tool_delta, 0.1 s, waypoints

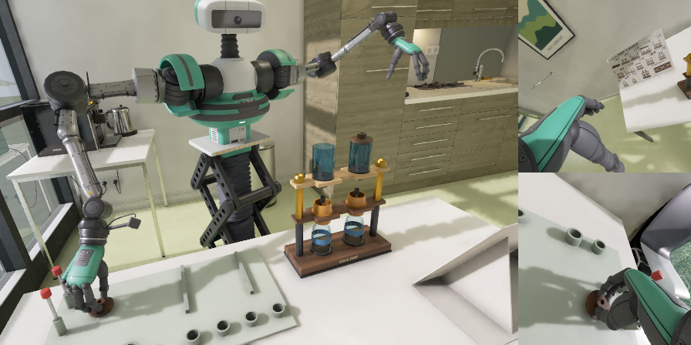R -418 533 528, 0 100 1, -12 1 -99, 15, tips 15 31 124, 24 62 125, 6 61 125, -10 40 62, -21 39 56. L 520 104 1096, 0 100 0, -61 0 79, 96, tips 15 12 123, 21 -106 124, 4 -106 125, -13 -107 122, -28 -104 102. Base. Camera 1309, -2 38 92, 100 5 0

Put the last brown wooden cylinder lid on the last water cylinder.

R500500493500500500486t500508498i499495499m500496499r500500497l500501497 L501500500500500499500 B500500500
